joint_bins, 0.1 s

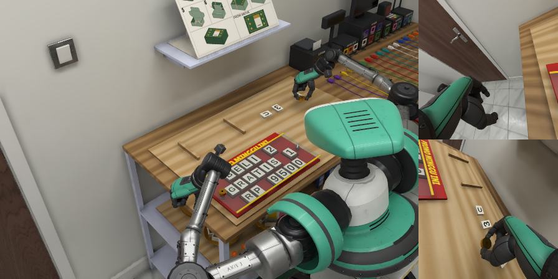R joints 112 67 -94 63 116 -67 -45, 618 -452 927, 1 0 -100, 80 60 1, 11, tips 15 28 124, 16 65 125, 6 44 64, -9 41 57, -21 39 52. L joints 94 83 -62 139 65 -101 83, 432 299 959, 0 0 -100, -84 -55 0, 25, tips 15 -19 125, 15 -74 125, 6 -44 75, -10 -40 66, -22 -39 60. Torso joints 162. Base. Camera -317 776 1898, 62 -48 -62, -64 -77 -5

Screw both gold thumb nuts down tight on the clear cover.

126 126 130 126 134 120 113 0 128 128 128 128 128 128 128 128 128 128 128 128 128 128 128 133 112 119 125 125 114 149 67 128 128 128 128 128 128 128 128 128 128 128 128 128 128 128 128 128 128 128
